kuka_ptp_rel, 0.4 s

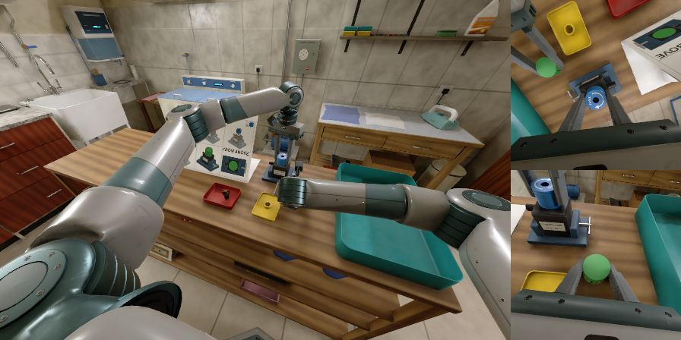R joints 83 2 -97 108 -140 95 103, 607 119 874, 66 4 -75, 6 -100 0, 56. L joints 90 34 -81 80 88 -99 38, 705 235 961, 0 0 -100, 14 99 0, 45. Torso joints 649. Camera 131 43 1385, 67 38 -63, 49 -87 0

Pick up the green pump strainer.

R: PTP_REL {A1 -0.11, A2 -0.02, A3 -0.11, A4 -0.08, A5 -0.13, A6 -0.07, A7 0.02}
R: GRIP(40.2)
L: PTP_REL {A1 0.03, A2 0.04, A3 -0.34, A4 -0.04, A5 0.20, A6 0.35, A7 -47.58}
L: GRIP(29.5)
SET_torso({t1 1.4})
